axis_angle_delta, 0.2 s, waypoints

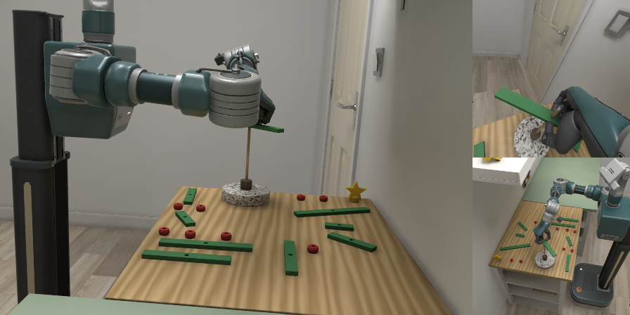R 416 197 212, -19 19 -96, 72 69 0, 11, tips 17 28 106, 18 63 108, 6 44 67, -10 42 60, -22 41 54. Base. Camera 450 -1143 409, -5 98 -21, 100 6 5

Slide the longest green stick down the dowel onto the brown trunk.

position: 0.0 0.0 -5.3; rotation: 0.70 -0.35 -0.62 0.1; gripper: 0.7; thumb: -0.1 0.1 -0.1; index: 0.1 -0.4 -0.2; middle: 0.0 0.0 0.0; ring: 0.0 0.0 0.0; little: 0.0 0.0 0.0
base: 0.0 0.0 0.0
